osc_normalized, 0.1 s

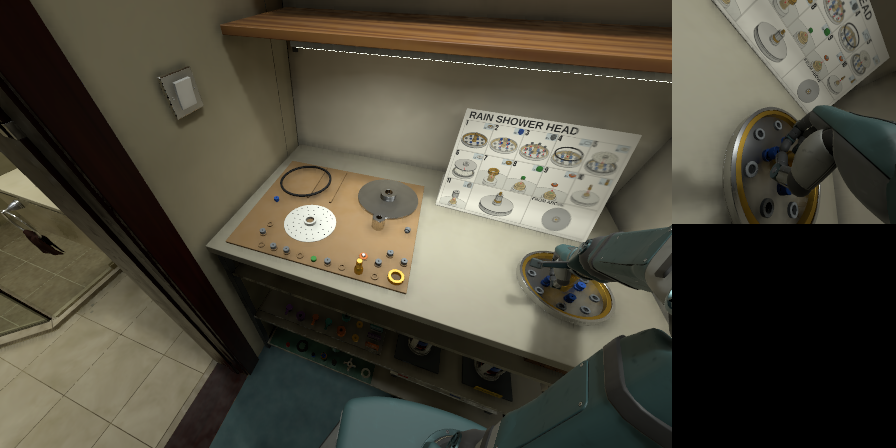R 486 -237 31, -3 -17 -98, 96 -29 2, 0, tips 18 36 105, 20 52 107, 7 44 74. Base. Camera 18 193 581, 68 17 -72, 24 -97 0

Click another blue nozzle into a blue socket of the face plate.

[0.000, 0.000, 0.000, 0.000, 0.000, 0.000, 1.00, 0.003, 0.017, 0.000, 0.000, 0.000, 0.000, 0.000, 0.000, 0.000, 0.000, 0.000, 0.000]
